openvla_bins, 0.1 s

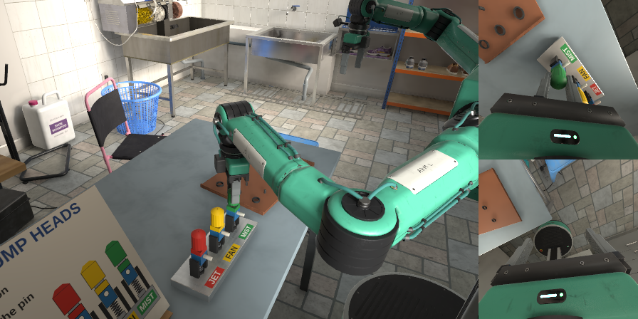R 409 -337 1254, -3 86 50, 66 -36 66, 110. L -15 87 865, -3 86 51, 24 50 -83, 30. Camera 642, 3 -86 -50

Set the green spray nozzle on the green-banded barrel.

128 128 128 128 128 128 255 128 128 128 127 161 148 58
